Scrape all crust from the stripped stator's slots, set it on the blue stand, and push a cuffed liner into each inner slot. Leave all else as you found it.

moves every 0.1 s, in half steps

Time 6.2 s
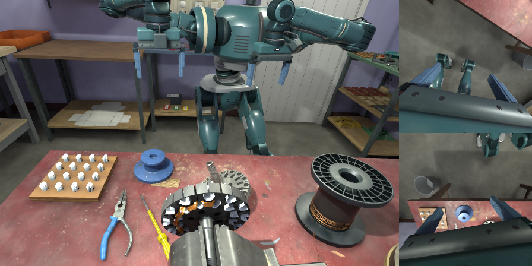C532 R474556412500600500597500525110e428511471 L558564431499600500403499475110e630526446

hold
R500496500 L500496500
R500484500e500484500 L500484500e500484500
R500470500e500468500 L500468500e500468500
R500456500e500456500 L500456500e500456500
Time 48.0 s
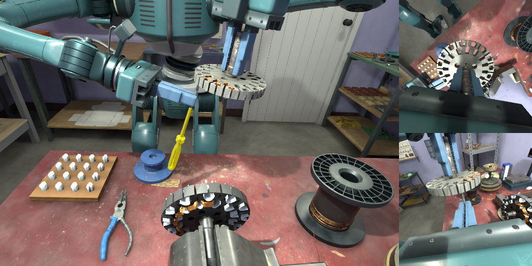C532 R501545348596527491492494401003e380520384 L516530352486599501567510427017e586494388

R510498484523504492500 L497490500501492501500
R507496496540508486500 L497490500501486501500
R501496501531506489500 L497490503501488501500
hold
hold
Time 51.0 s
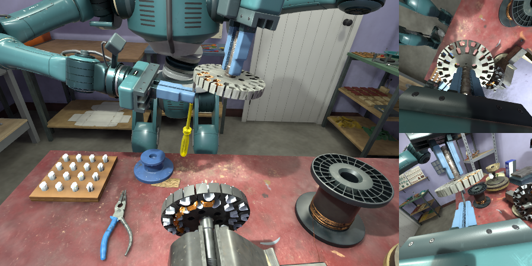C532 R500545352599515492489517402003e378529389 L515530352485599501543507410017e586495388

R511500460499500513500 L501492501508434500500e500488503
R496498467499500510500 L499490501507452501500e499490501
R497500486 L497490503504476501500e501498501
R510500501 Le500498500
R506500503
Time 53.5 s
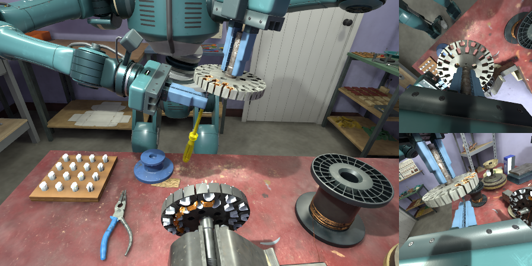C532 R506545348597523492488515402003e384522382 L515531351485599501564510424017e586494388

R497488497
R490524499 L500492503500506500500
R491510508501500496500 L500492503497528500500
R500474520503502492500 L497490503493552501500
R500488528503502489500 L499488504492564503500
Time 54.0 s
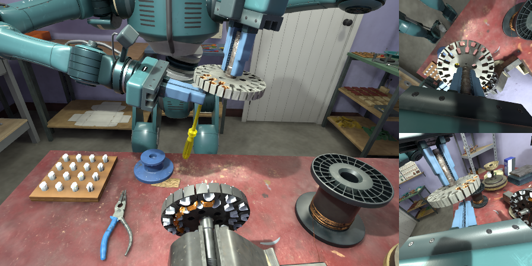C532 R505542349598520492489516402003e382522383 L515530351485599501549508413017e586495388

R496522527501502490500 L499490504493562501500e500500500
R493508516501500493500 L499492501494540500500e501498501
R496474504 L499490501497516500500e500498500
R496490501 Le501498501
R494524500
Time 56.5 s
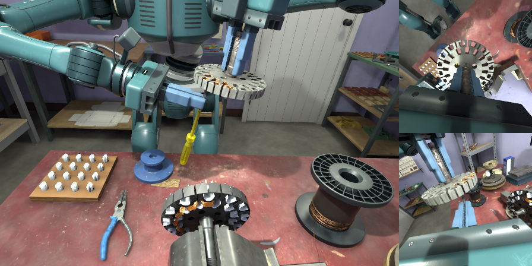C532 R504545347597524492490508401003e383522383 L515530351486599501561509421017e586494388

R506496511470494510500 L500492503499526501500e500496500
R503498506487498504500 L501490501499510501500e501496501
L497490500e501498501
Le500500500
hold
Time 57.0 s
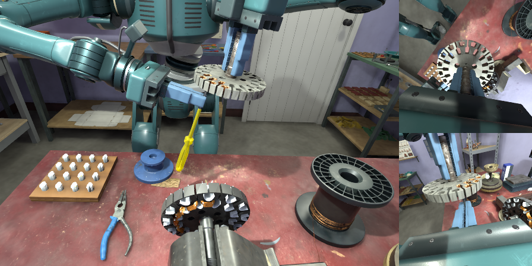C532 R505545348596527490492494401003e383519382 L516531352486599501552509415017e586495388

hold
R504482504
R506470503500498503500
R504496501
R500528503
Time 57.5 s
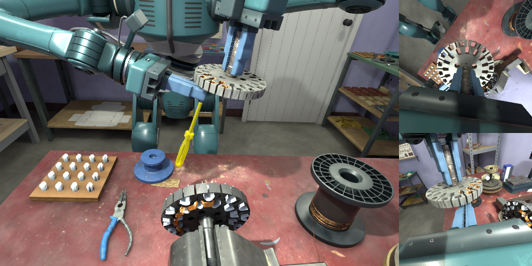C532 R505542348595528491492494400003e384516381 L516530352486599501552508415017e586495388

R500510503
R504474501
R503490503499500501500e501480496
R500524506
R500508508
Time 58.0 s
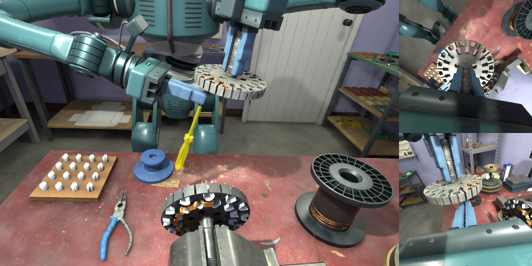C532 R505545348595528491492494401003e383517382 L516531352486599501552508415017e586495388

R501474513
R501490513
R497524508
R500510506
R504474504
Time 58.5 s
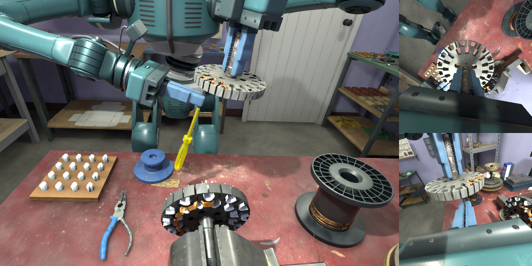C532 R504545349595528490492494401003e383517382 L515531352486599502552509415017e586495388

R504486507
R500520506
R501528496 L499492499499500501500
R506512486
R503500500
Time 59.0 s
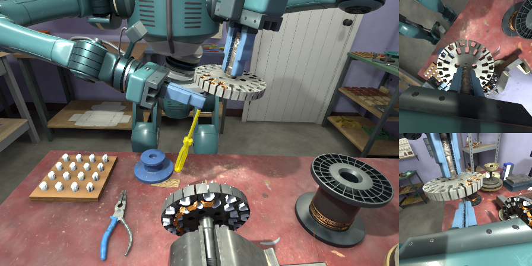C532 R505546348595528491492494401003e384518382 L516531352486599501552509415017e586495388

R497498520
R500498508
R506498489
R504500496
R497498517497498497500 L497490500499504501500
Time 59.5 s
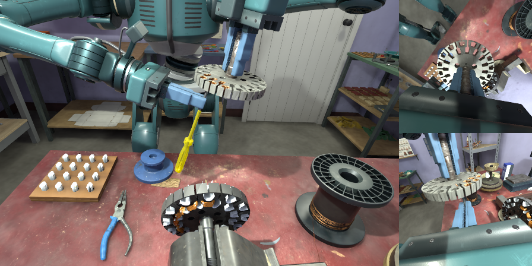C532 R505546348595528491492494400003e383518382 L516531352486599501552509415017e586495388

R499496521487496482500e489556520 L496488501496518501500
R503494511476494467500e497608534 L497488500494528503500
R503498506482494473500e501592530 L499492499496522501500
R500498503492498489500
hold
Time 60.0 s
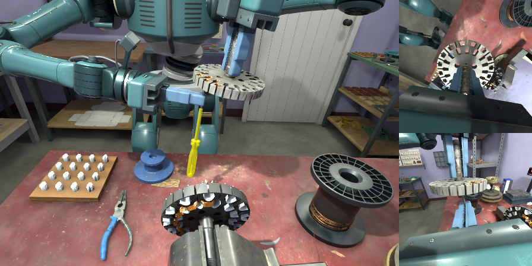C532 R505545350599511491493483402003e382534387 L515531352485599502538507408017e586495388

hold
R501480504
R504468504
R501494504
R496526504
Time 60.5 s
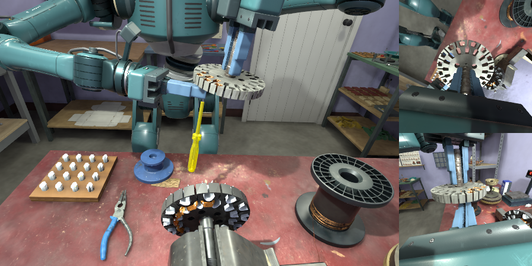C532 R505542350599511490492483402003e382531386 L515531352485599502538507408017e586495388

R497508503
R500474503
R496490504
R490524501 L503490500500494500500
R499508493500498494500 L501490499503472500500
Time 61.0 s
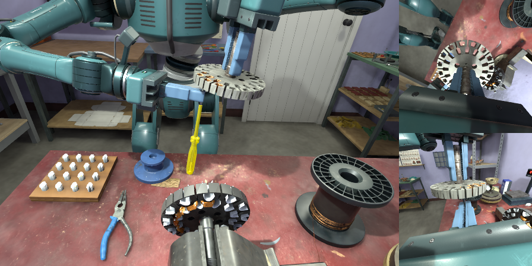C532 R504544350599511491493483402003e382533387 L515531352486599502539507408017e586495388

R511474486501498490500 L501490499506446500500e500486503
R516492482504498490500 L501490499507434499500e500484503
R511524483504498490500 L501492499507436499500e500486503
R506510489 L499492499504460501500e504496504
R501474496 L500490500501484501500e503496503
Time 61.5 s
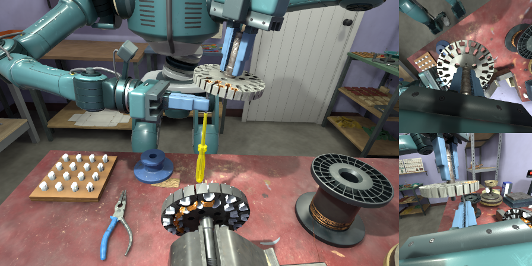C532 R507545345600504492493487401003e387541388 L515531352485599502576512436017e586494388

R494488500 Le501498501
R490524501 L503490500499498499500
R496510501501500499500 L501492499
R504472504
R507486507
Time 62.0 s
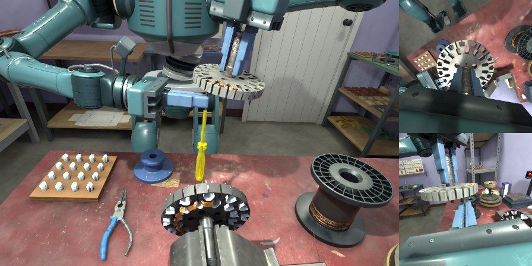C532 R507542344600504492492487401003e387539387 L515530352485599501576512436017e586494388

R501522507
R490528501
R483508494
R496500501
R510502510
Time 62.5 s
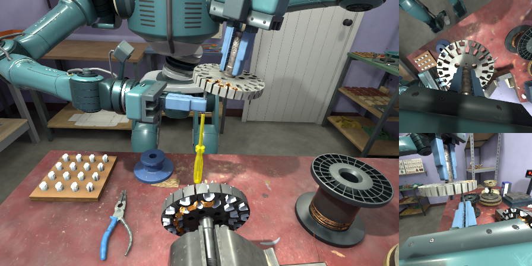C532 R506545344600504492492487401003e387542388 L515530352485599501576512436017e586494388

R503500506
R487498496 L500490500500502500500
R490498510497500503500 L500490500494526500500
R501500530493500507500 L501492501492550500500
R494498534493500510500 L501492501490562501500
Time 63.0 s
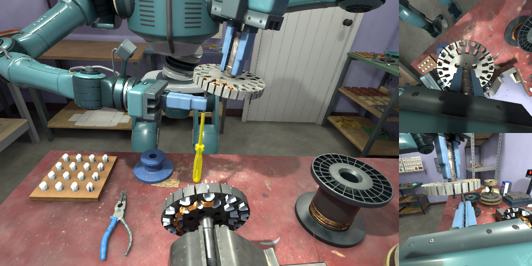C532 R506546347599506491492485401003e385540388 L515531352485599501563510423017e586494388

R480496525496500510500 L500490500490560501500e500500500
R491498517 L500490497494538500500e500498500
R511502511499498501500 Le500496500
R506502506
R487498501499498501500
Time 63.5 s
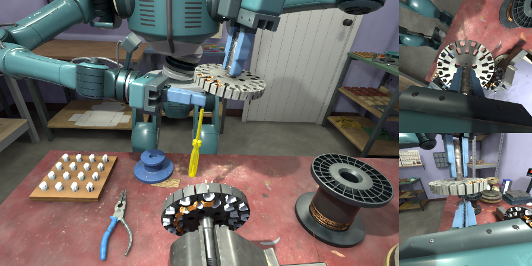C532 R505545350599511491492483402003e383535388 L515531352485599502537508408017e586495388

R489498497
R501502493 L500490500497498500500
R507512493
R499518496 L500490503499502501500
R484512493500500497500 L499490501499512501500
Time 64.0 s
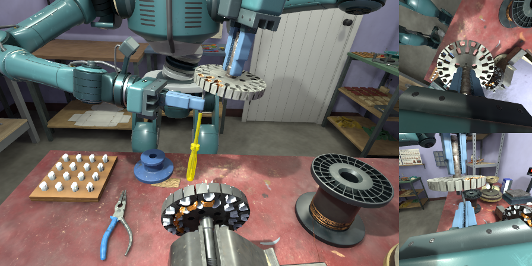C532 R504548349599511491493483402003e383537388 L516531352485599501538506408017e586495388

R476502487 L499490501497522500500
R482498490 L499490501497518500500
L500490503
hold
hold
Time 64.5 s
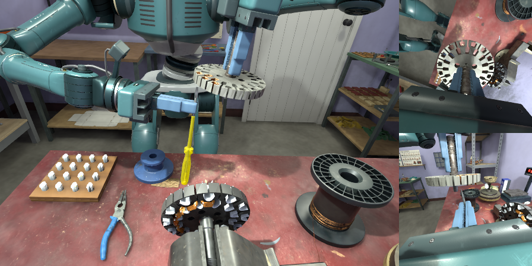C532 R501548347599510491493483402003e382539390 L515530352485599501527505404017e586495388

R501484504501500499500
R503470508 L500492500500498500500
R503460511
R501464510
R497498508
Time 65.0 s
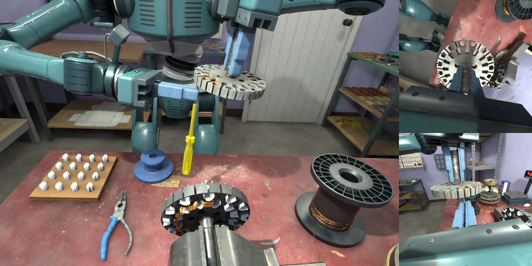C532 R502541348599510491493484402003e381534389 L515531352485599501528505404017e586495388

R494528506
R499510504e499504501 L500490500
R504476501 L500488500499494501500
R506492492501498496500 L500488500503472500500
R506526480503498492500 L501490499506446500500
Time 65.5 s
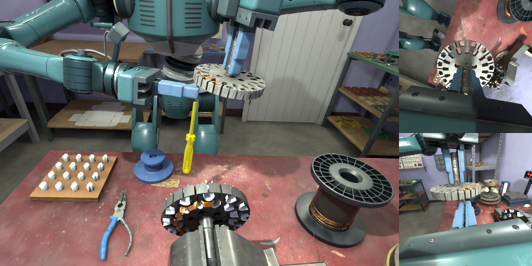C532 R502542347599509491493484401003e381535388 L515530352485599501535506406017e586495388

R513512473506500489500 L500492497508434500500e501486504
R518476473504500490500 L501490499507436499500e501486504
R511490486 L503488500504460499500e499488501
R500524497500500497500 Le501496501
R497508503 L500490497500496500500
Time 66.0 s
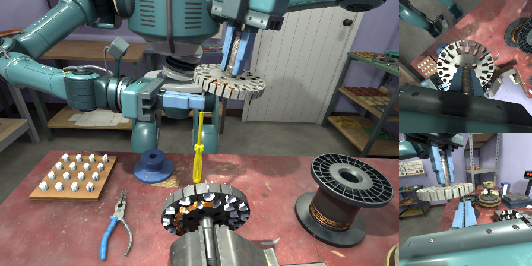C532 R504544342600503492492488401003e387542388 L515530352486599502568511428017e586494388

R503474503
R503486506
R499522507 L501492501
R490528501
R487508496
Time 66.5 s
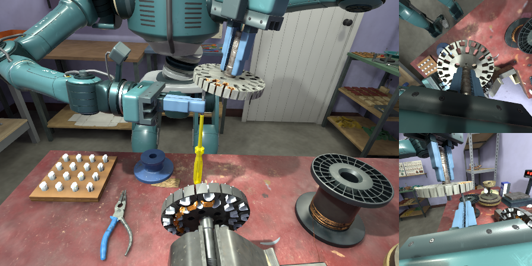C532 R504545342600503491492489401003e387543389 L515531352485599502569511428017e586494388

R499500501
R510500510
R503500506
R487498499 L500490500497504500500
R484498516496500504500 L500490500493536501500
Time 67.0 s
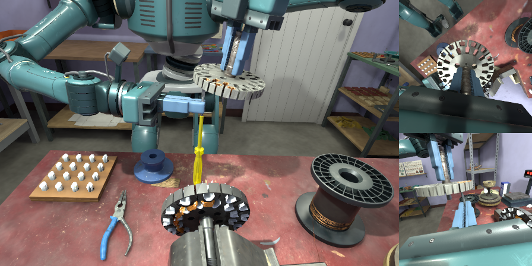C532 R504545342600503491492488401003e387542389 L515530352485599501568511427017e586494388

R487500538493500510500 L501492501490566501500
R483496540493500510500 L501492501490568501500
R477496525496498507500 L500490500493546501500e500498500
R491498514 L501490499494522500500e503496503
R510500510 L501490499497506500500e503496503
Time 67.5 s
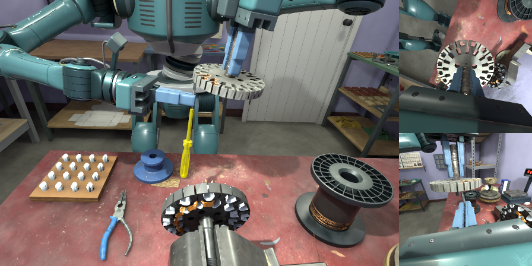C532 R500545348599509491492484402003e380537390 L515530352485599502528506404017e586495388

R506500506 Le501498501
R490498501501500504500
R492498500511502520500e489430477 L499490499500488500500
R503496500521504535500e499386459 L500490500500482500500
R506496500517502528500 L503490500500486500500
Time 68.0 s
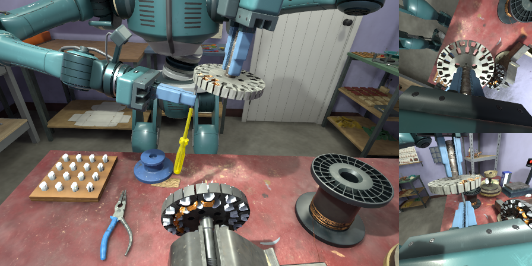C532 R501545348597523491492492401003e380524386 L515531352485599502533506406017e586496388

R503498500507502513500 L500490500
hold
hold
R504482504
R506470506
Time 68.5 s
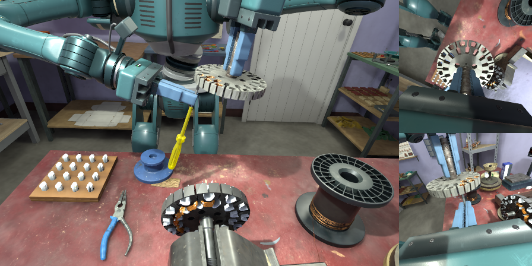C532 R501544348595528490492495400003e380518384 L516531352486599501535506406017e586495388

R503496506497498500500
R499526504
R501508504
R504474504
R504490504
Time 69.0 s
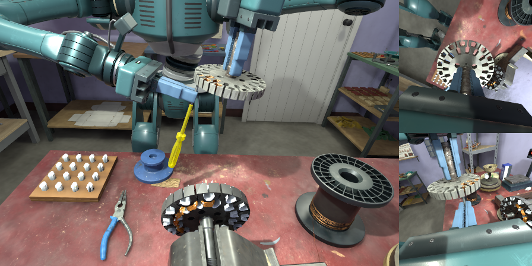C532 R501542348595528490492494401003e380517384 L516530352486599502534507406017e586495388

R500524503
R504510496
R509476489
R509488492
R501524499
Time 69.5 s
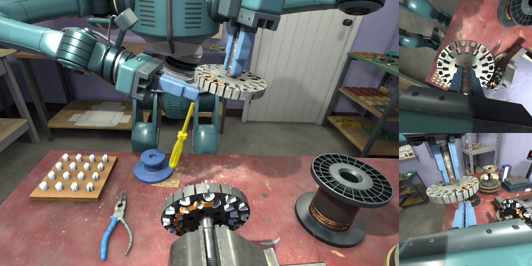C532 R502542346595528491492494401003e381518383 L516530352486599501535506407017e586495388

R501510501
R504476501
R504486501
R500520503
R496526513
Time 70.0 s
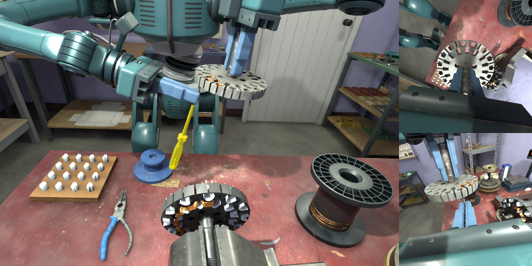C532 R502544346596528491492494400003e381520384 L516531352486599501535506407017e586495388

R493510521
R501502507
R509500486
R504500496
R496500518
